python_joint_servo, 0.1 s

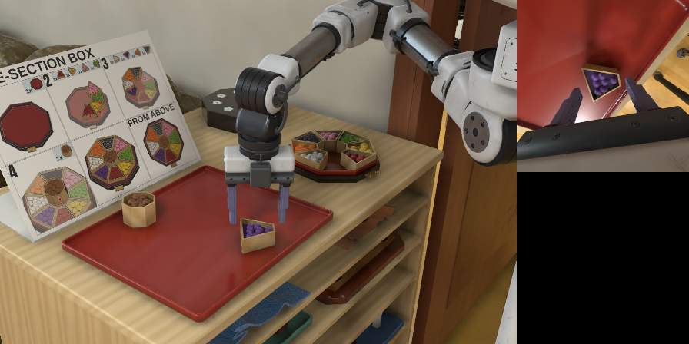R joints 30 106 -91 129 -78 79 141, 547 217 61, 1 0 -100, -69 -72 -1, 72. Torso joints 616. Base. Camera -80 922 630, 59 -66 -46, -74 -67 1
arm.servo_j([0.516, 1.854, -1.596, 2.244, -1.370, 1.375, 2.469])
arm.gripper.move(0.072)
torso.move(0.616)
base.move(0.000, 0.000, 0.000)

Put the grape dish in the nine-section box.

arm.servo_j([0.513, 1.838, -1.631, 2.251, -1.407, 1.356, 2.469])
